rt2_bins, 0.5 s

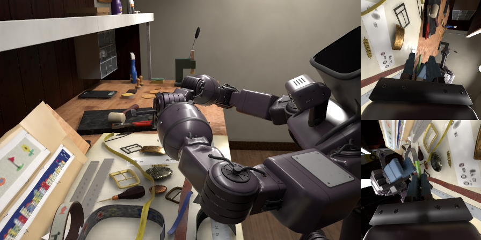R 718 -61 181, 39 80 -46, -1 -50 -87, 7. L 757 -12 197, 36 -80 -47, 0 -51 86, 28. Camera 599 988 532, 8 -94 -32, -100 -8 -1

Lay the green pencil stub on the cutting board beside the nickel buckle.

0 158 86 104 58 135 131 254 108 173 132 191 128 121 179
